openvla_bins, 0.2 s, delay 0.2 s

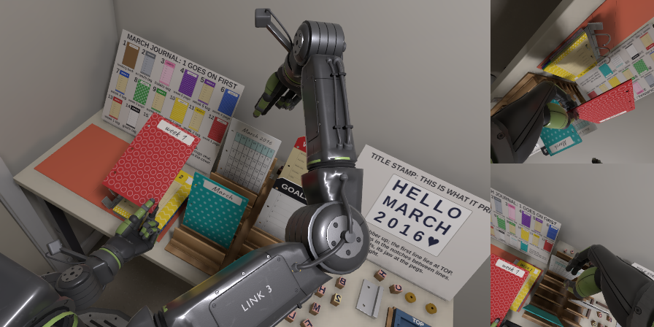R 33 -118 695, -54 64 55, 34 -44 83, 15, tips 15 32 124, 24 62 126, 6 62 125, -10 40 66, -22 39 59. L -222 96 750, 50 -83 25, -3 -31 -95, 0, tips 14 -41 124, 23 -50 126, 7 -52 124, -10 -42 56, -22 -42 51. Base. Camera 824, 19 -61 -77

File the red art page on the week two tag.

158 135 144 132 135 121 41 128 128 128 128 128 128 128 128 128 128 128 128 128 128 128 128 136 137 101 123 125 0 129 128 127 128 128 128 128 128 128 128 127 128 128 128 128 128 128 128
